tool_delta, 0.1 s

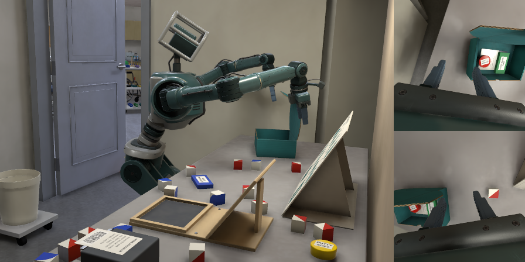R 437 258 1618, 24 95 21, 5 21 -98, 55. L 405 234 2085, 20 96 -19, -23 -15 -96, 55. Base. Camera 1218, 1 19 98, 100 -3 0

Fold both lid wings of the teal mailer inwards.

R500500500 L539475521494499504500 B500500500
